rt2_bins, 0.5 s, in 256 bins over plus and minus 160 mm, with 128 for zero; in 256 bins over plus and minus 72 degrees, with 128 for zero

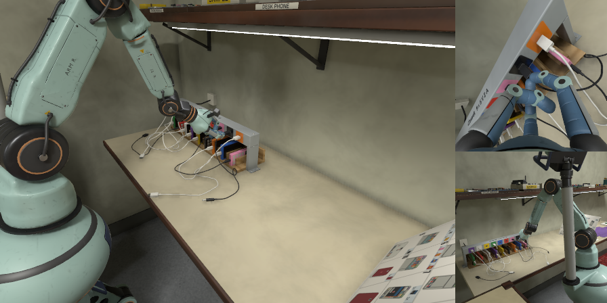R 562 88 133, 78 -10 -62, -62 -9 -78, 10, tips 0 29 103, 7 1 143, -3 0 141. Base. Camera 7 -655 536, 55 70 -46, 79 -62 1

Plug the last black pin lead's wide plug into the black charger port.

0 137 129 130 128 128 128 237 128 128 128 123 127 125 128 128 127 128 128 128
